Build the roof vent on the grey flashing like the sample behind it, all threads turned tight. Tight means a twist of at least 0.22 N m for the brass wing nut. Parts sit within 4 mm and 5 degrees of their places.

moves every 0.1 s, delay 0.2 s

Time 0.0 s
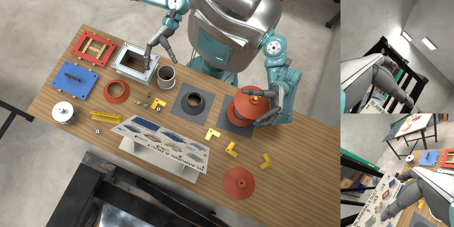C574 R491713360518536408409541499096t515488623i521606624m504606625e452706443 L566690311402487482480525595096t515512623i521394624m504394625e627772328

hold
R500498500 L500498500
R501493501e501498498 L501493501e496495501
R501487501e501494498 L501487502e494490504
R501481501e502489500 L502481502e494486506
R501478501e503485502 L501478501500500500500e495481506
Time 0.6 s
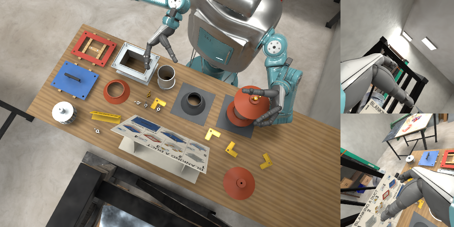C574 R492711360518536408409541499096t515488623i521606624m504606625e452706443 L566688311402487483480525595096t515512623i521394624m504394625e626771328

R500474501e504482502 L500474500e494477504
R500473500e505481503 L500473500e494475504
R500474500e504480503 L500474500e495477505
R500475500499500500500e504480503 L500476500e496478505
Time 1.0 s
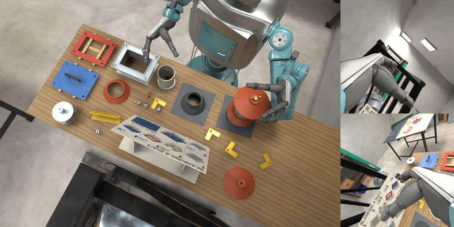C574 R492702360518536408409541499096t515488623i521606624m504606625e453700443 L566679311402487483480525595096t515512623i521394624m504394625e623762330

R500479500e503482503 L500479500e497481506
R500480500e503482503 L500480500e498482506
R500479500e504481503 L500479500e497481506
R500478500e504481502 L500478500e497480506
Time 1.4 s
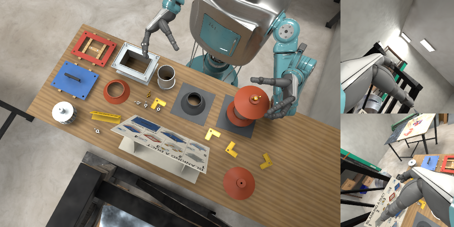C574 R492692360518535408409541498096t515488623i521606624m504606625e455691445 L566668311402487483480525595096t515512623i521394624m504394625e621753332

R500478500e504480502 L499477500e497479506
R500478499e503480502 L499478499e497480506
R499479499e503480502 L499479499e497481506
R499478500e503480502 L500478499e496480505
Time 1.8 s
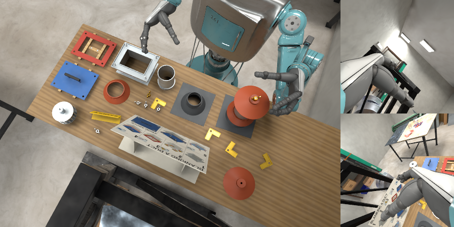C574 R492682360518535408409541498096t515488623i521606624m504606625e456683446 L566659311402487483480525595096t515512623i521394624m504394625e620744334

R499478500e503481502 L500478499e495479505
R500479500e503481501 L499479500e495480505
R500481499501500500500e503482501 L499481500e495482506
R499485499e502485501 L499485499e496486508
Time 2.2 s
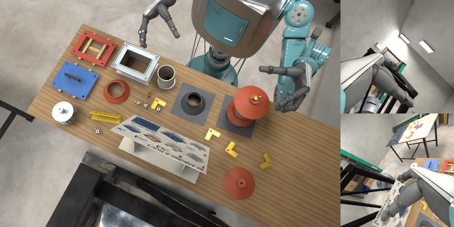C574 R492672360518535408409541498096t515488623i521606624m504606625e458675447 L566648311402487483480525595096t515512623i521394624m504394625e618735336

R499491499e501490501 L500490498e496491508
Re500497500 Le495497505
hold
hold
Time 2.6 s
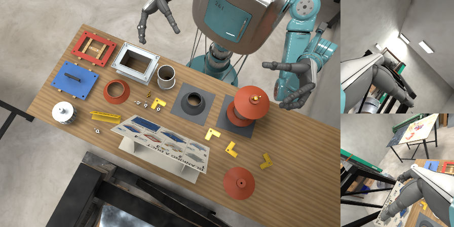C574 R492666360518536409409541499096t515488623i521606624m504606625e458668447 L566643311402487483480525595096t515512623i521394624m504394625e617729339

R500498500 L500499500
hold
hold
B500494507
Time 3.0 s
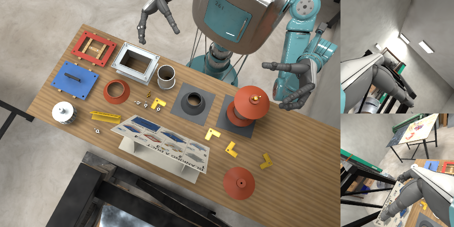C574 R491666360518536409409541499096t515488623i521606624m504606625e458669447 L566643310402487483480525595096t515512623i521394624m504394625e616729340

B500483520
B500470535
B500458548
B501448559
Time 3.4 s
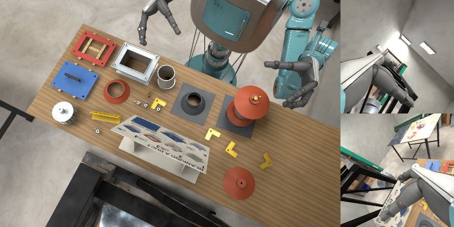C574 R492666358521536409409541495096t515488623i521606624m504606625e456668446 L568643312403487479476525594096t515512623i521394624m504394625e616729343

B502442566
B503440570
B503440570
B502442567
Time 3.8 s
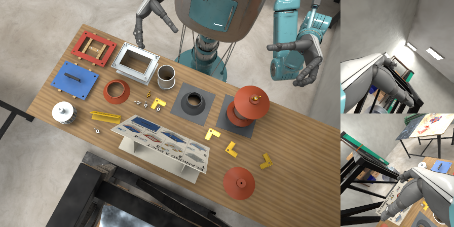C574 R490666357538536415412541478096t515488623i521606624m504606625e440668437 L573643326409487461459525588096t515512623i521394624m504394625e616729363

B502448560
B501457550
B501468538
B500480525
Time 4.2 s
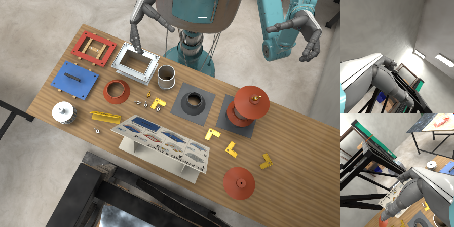C574 R488666355554536424418541461096t515488623i521606624m504606625e424668422 L576643341418487444442525578096t515512623i521394624m504394625e611729386

B500492510
hold
hold
hold
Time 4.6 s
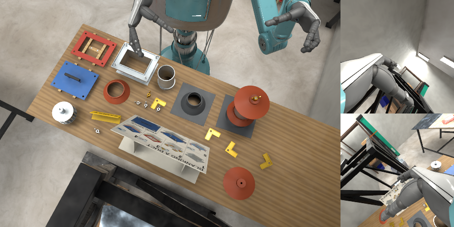C574 R489666354559536428420541456096t515488623i521606624m504606625e419668415 L577643345422487439438525574096t515512623i521394624m504394625e608729395

hold
hold
hold
hold
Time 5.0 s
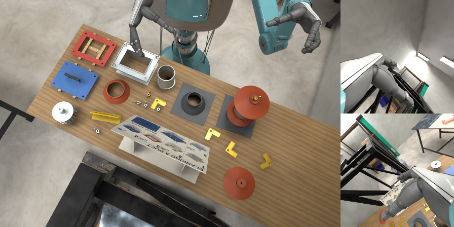C574 R489666354558536427420541456096t515488623i521606624m504606625e419668415 L578643345422487439438525574096t515512623i521394624m504394625e608729394

R501501500
R503504501502498498500
R509511502505496494500
R516518503508493490500
R523525506511491486500e499514497
